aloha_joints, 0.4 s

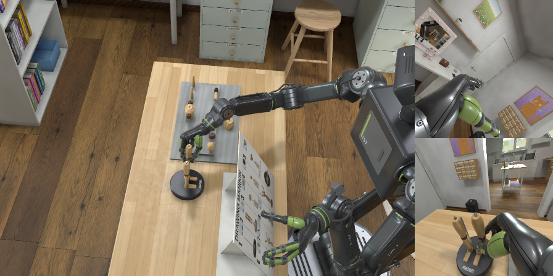R joints 38 31 -24 77 54 -47 39, 660 -214 114, 24 66 -72, 96 -28 6, 4, tips 15 34 124, 16 62 125, 7 45 63, -10 42 56, -22 41 51. L joints 44 26 -10 127 -14 -83 113, 555 304 486, 98 -22 2, -22 -97 -9, 96, tips 15 12 123, 21 -106 124, 4 -106 125, -13 -107 122, -28 -104 102. Torso joints 474. Base. Camera 839 824 1599, -14 -60 -79, -98 20 3
[0.765, 0.448, -0.166, 2.219, -0.238, -1.450, 1.970, 1.00, 0.015, 0.012, 0.123, 0.021, -0.106, 0.124, 0.004, -0.106, 0.125, -0.013, -0.107, 0.122, -0.028, -0.104, 0.102, 0.663, 0.544, -0.423, 1.337, 0.939, -0.813, 0.683, 0.04, 0.015, 0.034, 0.124, 0.016, 0.062, 0.125, 0.007, 0.045, 0.063, -0.010, 0.042, 0.056, -0.022, 0.041, 0.051, 0.474, 0.000, 0.000, 0.000]

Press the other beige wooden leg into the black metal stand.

[0.766, 0.448, -0.166, 2.219, -0.238, -1.450, 1.970, 1.00, 0.015, 0.012, 0.123, 0.021, -0.106, 0.124, 0.004, -0.106, 0.125, -0.013, -0.107, 0.122, -0.028, -0.104, 0.102, 0.689, 0.491, -0.441, 1.292, 0.915, -0.818, 0.709, 0.00, 0.017, 0.041, 0.122, 0.016, 0.055, 0.123, 0.007, 0.045, 0.063, -0.010, 0.043, 0.055, -0.021, 0.041, 0.051, 0.475, 0.000, 0.000, 0.000]
